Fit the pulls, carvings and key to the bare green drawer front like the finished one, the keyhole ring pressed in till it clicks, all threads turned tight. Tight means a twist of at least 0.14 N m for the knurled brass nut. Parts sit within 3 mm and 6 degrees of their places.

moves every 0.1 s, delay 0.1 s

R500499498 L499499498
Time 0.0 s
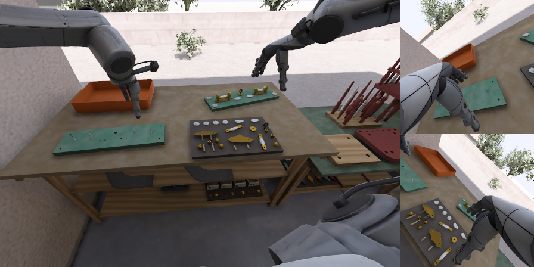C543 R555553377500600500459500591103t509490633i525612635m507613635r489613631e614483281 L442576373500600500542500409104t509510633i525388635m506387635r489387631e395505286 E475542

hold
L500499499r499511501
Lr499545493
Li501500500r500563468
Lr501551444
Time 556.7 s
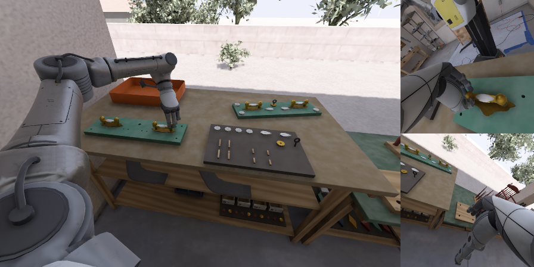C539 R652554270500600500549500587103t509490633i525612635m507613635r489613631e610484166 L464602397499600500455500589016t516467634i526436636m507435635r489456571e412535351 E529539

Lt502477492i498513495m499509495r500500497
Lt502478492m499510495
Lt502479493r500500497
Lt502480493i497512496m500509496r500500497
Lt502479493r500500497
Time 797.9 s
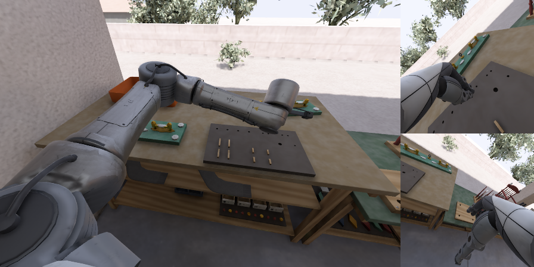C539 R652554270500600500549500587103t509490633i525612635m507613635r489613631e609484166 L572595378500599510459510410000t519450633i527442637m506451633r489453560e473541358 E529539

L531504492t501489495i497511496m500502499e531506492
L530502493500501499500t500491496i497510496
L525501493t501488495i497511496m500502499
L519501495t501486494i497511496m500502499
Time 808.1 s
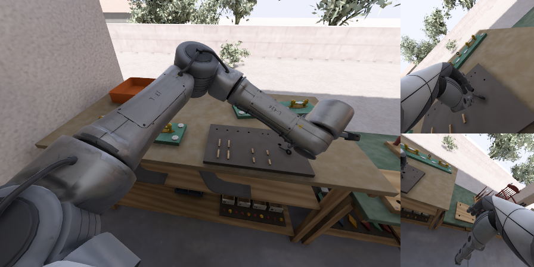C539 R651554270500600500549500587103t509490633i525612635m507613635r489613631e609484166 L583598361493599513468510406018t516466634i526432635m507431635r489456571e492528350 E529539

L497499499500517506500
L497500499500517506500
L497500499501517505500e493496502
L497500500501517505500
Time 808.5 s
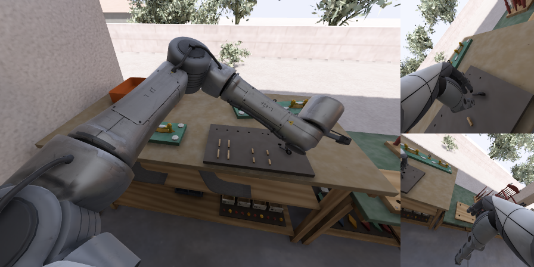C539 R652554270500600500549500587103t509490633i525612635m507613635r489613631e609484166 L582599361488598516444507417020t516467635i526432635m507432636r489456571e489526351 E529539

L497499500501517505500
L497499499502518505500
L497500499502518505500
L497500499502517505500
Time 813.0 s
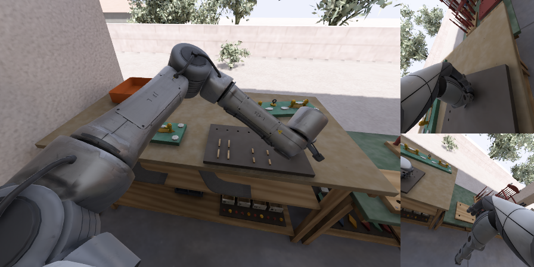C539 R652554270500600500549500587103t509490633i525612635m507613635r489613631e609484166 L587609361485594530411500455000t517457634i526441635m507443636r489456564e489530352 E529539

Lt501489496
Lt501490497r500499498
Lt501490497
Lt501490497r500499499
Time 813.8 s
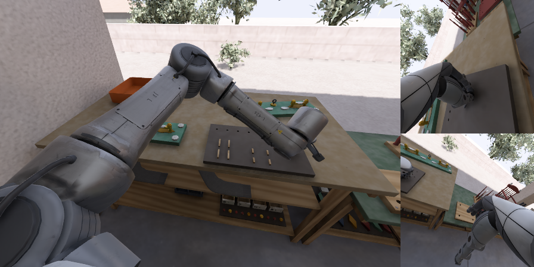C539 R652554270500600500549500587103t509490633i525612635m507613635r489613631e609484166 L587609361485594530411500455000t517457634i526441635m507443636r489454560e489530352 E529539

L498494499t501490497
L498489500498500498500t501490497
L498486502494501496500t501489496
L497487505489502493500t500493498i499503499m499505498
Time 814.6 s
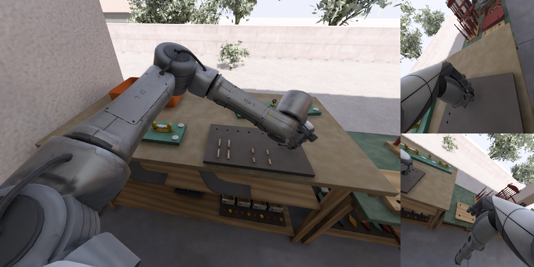C539 R652554270500600500549500587103t509490633i525612635m507613635r489613631e609484166 L587603363499600509409503458000t517457634i526441635m507443636r489454560e476532356 E529539

L497495511484502490500t501491497i499504499
L497495511484502490500t501490497m500505497
L497496511484502490500t500493498m500504498
L497496511484502490500t500493498
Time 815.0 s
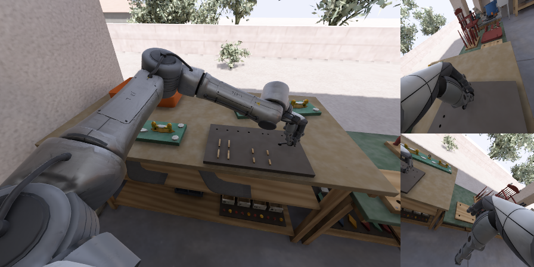C539 R652554270500600500549500587103t509490633i525612635m507613635r489613631e609484166 L587601367514598485409507459000t517457634i526441636m507443636r489454560e469535358 E529539

L497497511485502490500t500492497m499505497
L497498509487501491500t501490496
L497500507489501493500t501489496i499505498m500506497
L496501505492501495500t500490497m500505498e499516502
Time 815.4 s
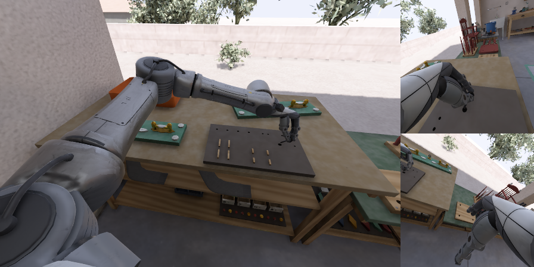C539 R652554270500600500549500587103t509490633i525612635m507613635r489613631e609484166 L587600370526590465409511459000t517457634i526441635m506443635r489454560e465541360 E529539

L497501503494501496500t500491497
L497500501496500497500t500491497i499504499
L498500500497500499500t500490497
L498500500t500490497
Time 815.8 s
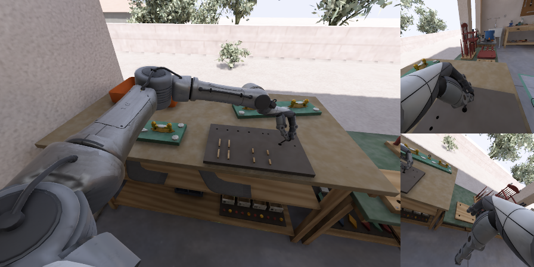C539 R652554270500600500549500587103t509490633i525612635m507613635r489613631e609484166 L586600371531585457409512459000t517457634i526441636m507443636r489454560e464545360 E529539

Lt500491497
Lt500491497i499505498
Lt500491497
Lt500491497
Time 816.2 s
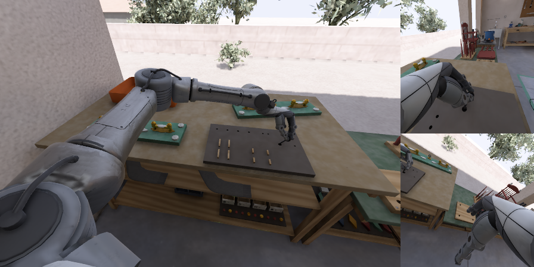C539 R652554270500600500549500587103t509490633i525612635m507613635r489613631e609484166 L586600372530585456409511459000t517457634i526441635m507443636r489454560e464545360 E529539

L499500500t500492497i499504498
L499503500t500493498i499503499m500505498
L498505500t500493498m500504498
L497506501t500493498r500500501
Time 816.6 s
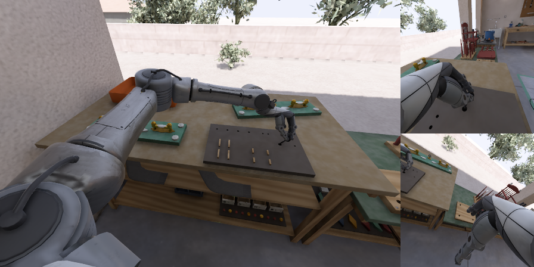C539 R652554270500600500549500587103t509490633i525612635m507613635r489613631e609484166 L586601372530585456409511459000t517457634i526441635m507443636r489454560e464546360 E529539

L497505502501500500500t500495498i500502499m499503498r500500502
L497504502t499495498r500501502
L497502501503500502500t499495498r500501502
L498500501506500504500t499495499m500503499
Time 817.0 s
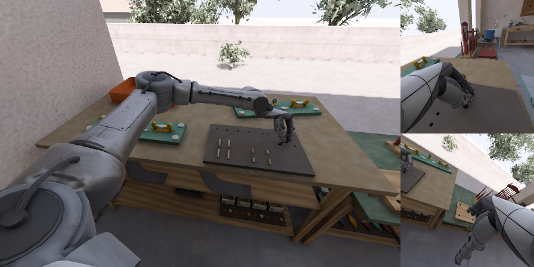C539 R652554270500600500549500587103t509490633i525612635m507613635r489613631e609484166 L585604373530585457409511460000t517458634i526441635m506443635r489454562e464547360 E529539

L498497501509500505500t499495499r500500501
L498496500509500506500t499495499r500500501
L498497500509500506500t499495498
L498497500509500506500t499495498
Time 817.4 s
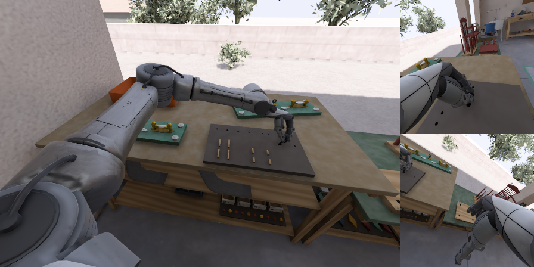C539 R652554270500600500549500587103t509490633i525612635m507613635r489613631e609484166 L585604374523592468408509461000t517458635i526441635m507442636r489455563e466540359 E529539

L498497501509500506500t499495499e509485497
L498497501509500506500t499496499
L498498500509500506500t499495499
L498498500508500506500t499495498
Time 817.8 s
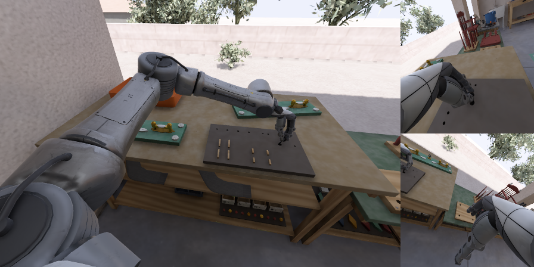C539 R652554270500600500549500587103t509490633i525612635m507613635r489613631e609484166 L584603375514597480408506462000t517458635i526441635m507442636r489455564e469534358 E529539

L498498501508500506500t499495498
L498498501509500506500t499495499
L498499500509500506500t499496499
L498499500509500506500t499495499i499501500m500504498e511491496
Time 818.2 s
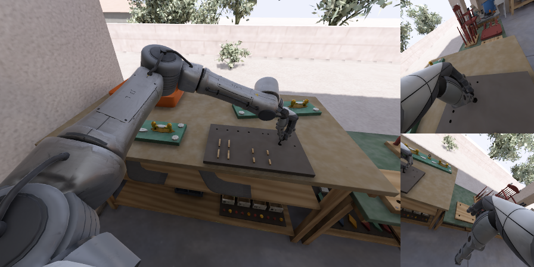C539 R652554270500600500549500587103t509490633i525612635m507613635r489613631e609484166 L584603376505600493407502462000t517458635i526441635m507442636r489455564e472530357 E529539

L499499499507500504500t499495498
L500497497503500502500t499495498
L500498497t499495498
Lt499496499i500502499r500500501
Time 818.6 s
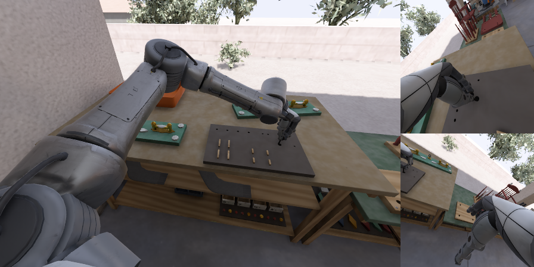C539 R652554270500600500549500587103t509490633i525612635m507613635r489613631e609484166 L583603376500600500407500462000t517458634i525441636m507442636r489455564e475528356 E529539

Lt499496499
Lt499495498
Lt499495498
Lt500491497i499503499m499505497r500500499
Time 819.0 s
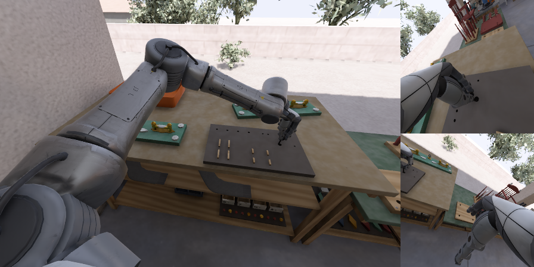C539 R652554270500600500549500587103t509490633i525612635m507613635r489613631e609484166 L584603375500600500407500462000t517458634i526441635m507443636r489455565e475528356 E529539

Lt500490497m499506497r500500498
L499497499t500490497i499504499r500499497
L499495499t499491497
L498492499t499491497r500499498
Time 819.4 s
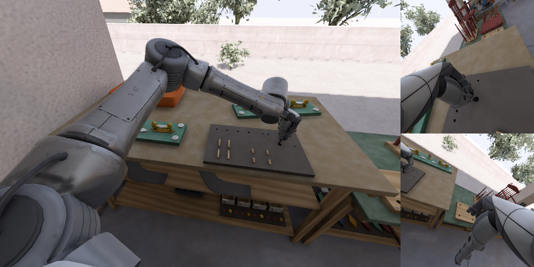C539 R652554270500600500549500587103t509490633i525612635m507613635r489613631e609484166 L584602375500600500407500462000t517457634i525441635m507443636r489454562e475527356 E529539

L498488500t499491497
L499486500t499491497
L499485499t499491497
L498487499t499491497
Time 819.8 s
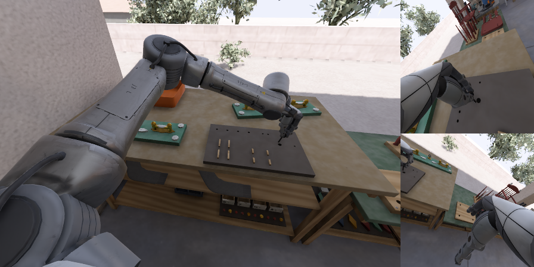C539 R652554270500600500549500587103t509490633i525612635m507613635r489613631e609484166 L584598375500600500407500462000t517457634i525441635m507443636r489453561e474525355 E529539

L498492500t499491497
Lt499491497
Lt499491497
Lt499491497
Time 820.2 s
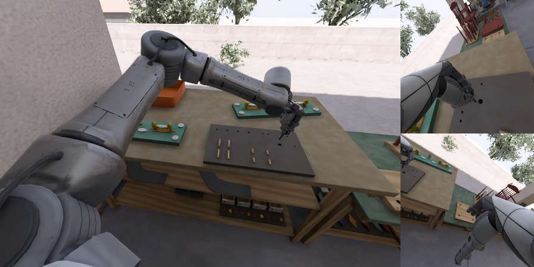C539 R652554270500600500549500587103t509490633i525612635m507613635r489613631e609484166 L584595375500600500407500462000t517457634i525441635m507443636r489453561e474524355 E529539

Lt499491497
Lt499491497
L499496499t499491497
L499490499t499491497
L493481501500499499500t498491497e495489498
L483473503500498499500t498491497e485483498
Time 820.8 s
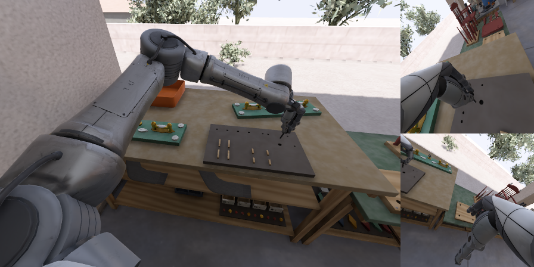C539 R652554270500600500549500587103t509490633i525612635m507613635r489613631e609484166 L583591375500600500408500462000t517457634i525441635m507443636r489453561e472521355 E529539

L469474506499496499500t498491497e473483500
L457481509499493499500t498491497
L449490511499492499500t498489496i499505498m500507497
L446496512499492499500t499488496i499506498
